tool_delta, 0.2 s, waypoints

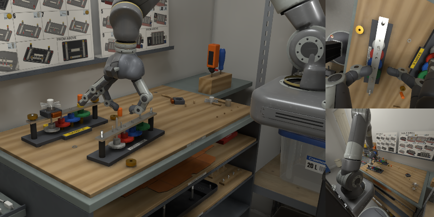R -102 368 1064, -3 100 1, -92 -3 39, 35, tips 0 -30 157, 30 124 157, 0 28 160, -30 124 157. Base. Camera 1375, 1 32 95, 100 -4 0

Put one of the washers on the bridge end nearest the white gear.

R535560525502501432501t500499500i500499501m500500500r500500500 B500500501
